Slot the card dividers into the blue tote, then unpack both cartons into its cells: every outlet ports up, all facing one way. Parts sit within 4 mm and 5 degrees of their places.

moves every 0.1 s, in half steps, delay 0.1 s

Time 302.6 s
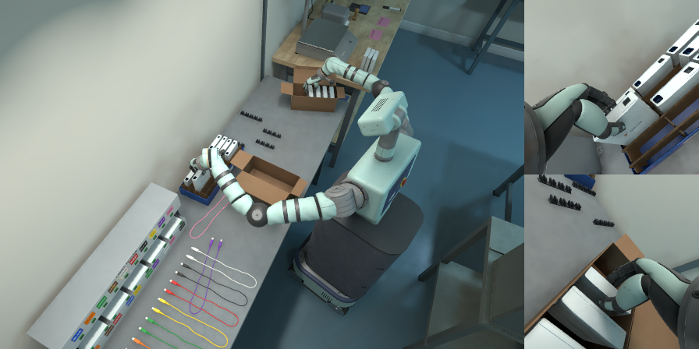C555 R581814619504600499400504506017t512523604i521552606m506554605e659770574 L444801466506600502588496454018t513477604i520446605m505447605e509776401

R503446497 L506530500499500504500
R501426496 L506538500498500506500
R501410498t503516496 L506540500498500506500t500485496
R501406496e487456501 L506534500499500504500
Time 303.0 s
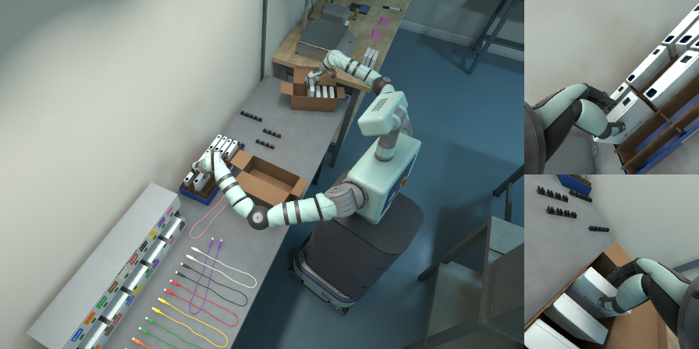C555 R581801619504600500400504506017t512523604i521552606m506554605e660765574 L445808467503600501589498454018t513477604i520446605m505447605e510780399

R498416493e485458500 L504526499
R492430490496502501500 L502516499499500502500t500489497i499505499m500505498
R480454476489506501500 L502508499t500496499i500502499m500502499
R464474459485510502500 Lt501500500i500499500m500499500
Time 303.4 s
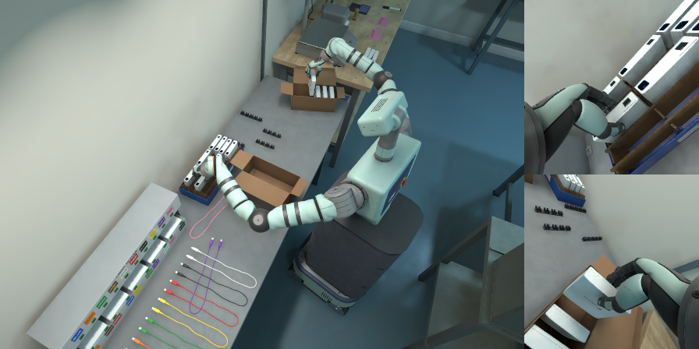C555 R580785617503600497400503507018t512523605i521552606m506554605e658756574 L445814467501600500589499454018t512477604i520446605m505446605e511783399

R448488442479514502500 Lt501501500i500498500m500499500
R436492431472516503500 Lt501502500i500498500m500498500
R431494427470516502500t504516495 Lt500502500i500497500m500498500
R431494425472518503500 L501494496t500506500i500494500m500493500
